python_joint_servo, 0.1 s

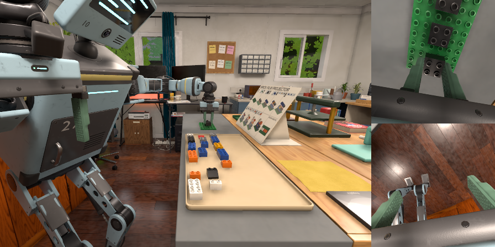R joints 150 65 -95 122 -69 101 -121, 404 -298 1002, -1 0 -100, 0 -100 0, 110. L joints 131 96 -100 98 89 -89 -63, 379 603 844, -1 0 -100, 91 41 -1, 30. Torso joints 334. Base. Camera 689 -438 1097, -39 89 -24, 91 41 1
right.servo_j([2.620, 1.135, -1.662, 2.133, -1.196, 1.757, -2.116])
right.gripper.move(0.110)
left.servo_j([2.282, 1.674, -1.748, 1.715, 1.554, -1.553, -1.107])
left.gripper.move(0.030)
torso.move(0.334)
base.move(0.000, 0.000, 0.000)

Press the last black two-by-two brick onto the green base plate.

left.servo_j([2.268, 1.675, -1.757, 1.717, 1.549, -1.528, -1.105])
left.gripper.move(0.000)
